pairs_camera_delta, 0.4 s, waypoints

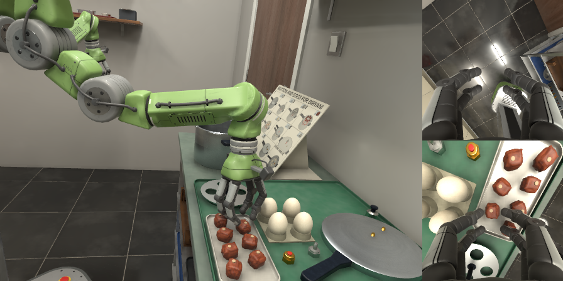R 67 170 640, -2 98 21, -84 9 -53, 29, tips 18 -23 147, 18 23 147, -18 22 146, -18 -22 147. L -537 -292 1322, -2 86 50, 91 23 -36, 40, tips 18 28 147, 18 -28 146, -18 -28 146, -18 28 146. Base. Camera 409, 10 -94 -33

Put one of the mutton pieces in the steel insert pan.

R: position x=-2 y=+14 z=+4 rotation rx=+0.0 ry=+0.1 rz=-0.1 grip=+1 thumb thumb_x=+0 thumb_y=+0 thumb_z=+0 index index_x=+0 index_y=+0 index_z=+0 middle middle_x=+0 middle_y=+0 middle_z=+0 ring ring_x=+0 ring_y=+0 ring_z=+0 | L: grip=+1 thumb thumb_x=+0 thumb_y=+0 thumb_z=+0 index index_x=+0 index_y=+0 index_z=+0 middle middle_x=+0 middle_y=+0 middle_z=+0 ring ring_x=+0 ring_y=+0 ring_z=+0
